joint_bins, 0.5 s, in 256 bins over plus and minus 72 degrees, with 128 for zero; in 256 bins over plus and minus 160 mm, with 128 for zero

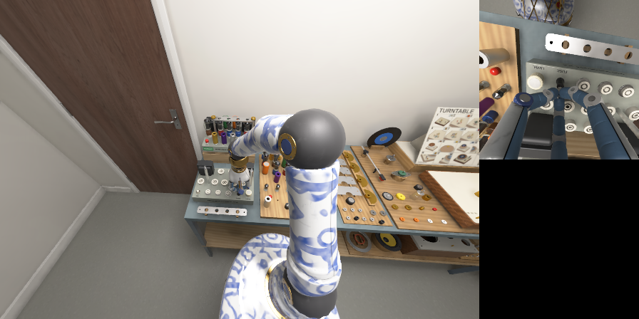R joints -17 23 11 117 -7 40 -35, 419 180 972, 0 0 -100, 37 93 0, 1, tips 0 -9 146, 8 4 146, -6 4 146. Torso joints 590. Base. Head 3 48. Camera 19 155 1613, 67 4 -74, 5 -100 0

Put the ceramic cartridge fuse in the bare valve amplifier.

127 128 128 129 128 127 129 0 129 129 127 128 128 128 127 127 128 128 128 128 128 128 128
